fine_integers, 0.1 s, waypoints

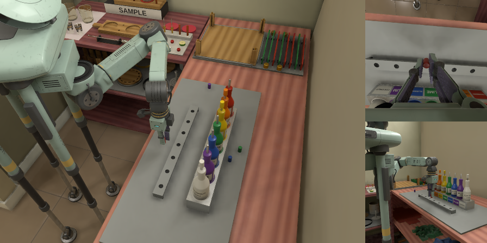R 517 -169 101, 0 0 -100, 34 94 0, 13. Base. Camera 554 -883 981, 4 67 -74, 99 -10 -4
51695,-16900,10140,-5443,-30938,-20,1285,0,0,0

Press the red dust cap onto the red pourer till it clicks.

53395,-16110,12543,-4791,-31044,-20,0,77,-34,0
